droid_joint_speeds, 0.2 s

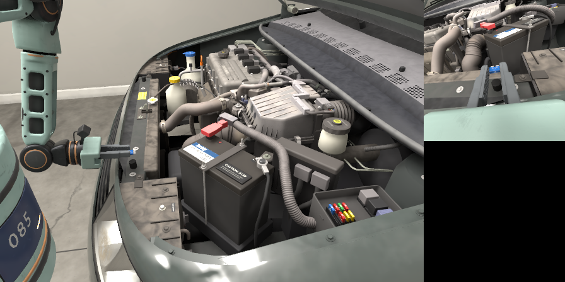R joints -75 87 8 112 -109 96 15, 287 351 780, 99 9 -13, 9 -100 0, 18. Torso joints 225. Camera 413 -361 1240, 11 84 -53, 99 -15 -2

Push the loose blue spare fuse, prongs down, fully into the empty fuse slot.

[0.26, -0.53, 0.01, 0.54, -0.26, -0.40, -0.06, 0.83, 0.000]
